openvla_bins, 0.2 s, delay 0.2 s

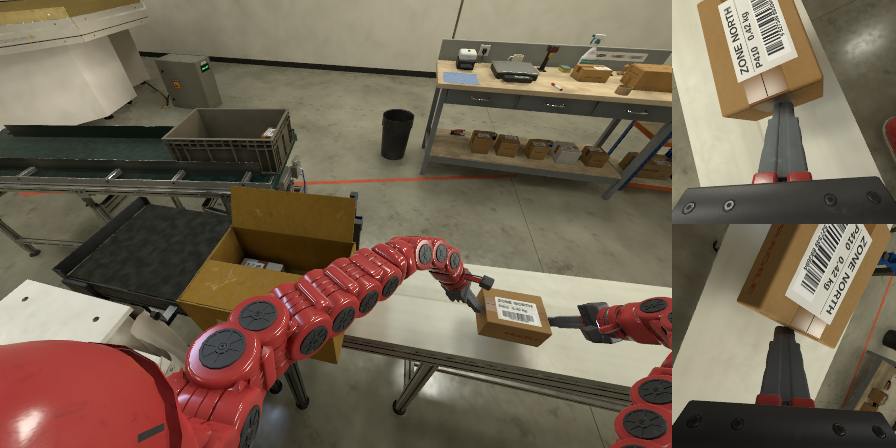R 561 257 714, -22 32 92, -17 -94 29, 0. L 391 232 755, 62 64 46, -45 77 -46, 0. Camera 844, 0 -71 -71

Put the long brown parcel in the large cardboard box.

127 128 128 128 128 128 0 127 127 129 128 128 128 0
